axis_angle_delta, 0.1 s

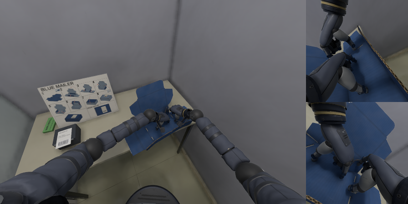R 612 -104 54, 22 19 -96, 73 62 29, 48, tips 15 3 125, 16 89 125, 6 44 74, -10 40 66, -22 39 60. L 555 -46 16, 7 3 -100, -59 81 -2, 63, tips 18 8 123, 16 -96 126, 6 -44 75, -10 -40 66, -21 -39 60. Base. Camera 127 4 704, 69 4 -73, 5 -100 0

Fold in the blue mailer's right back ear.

right position: 0.6 1.4 -0.6; rotation: 0.59 -0.80 0.09 2.7; gripper: 4.9; thumb: 0.0 0.0 0.0; index: 0.0 0.3 0.0; middle: 0.0 0.0 0.0; ring: 0.0 0.0 0.0; little: 0.0 0.0 0.0
left position: 0.0 0.3 -0.9; rotation: 0.77 0.53 0.37 0.9; gripper: 6.2; thumb: 0.1 -0.1 -0.1; index: -0.1 0.0 0.0; middle: 0.0 0.0 0.0; ring: 0.0 0.0 -0.1; little: 0.0 0.0 0.0
base: 0.0 0.0 0.0
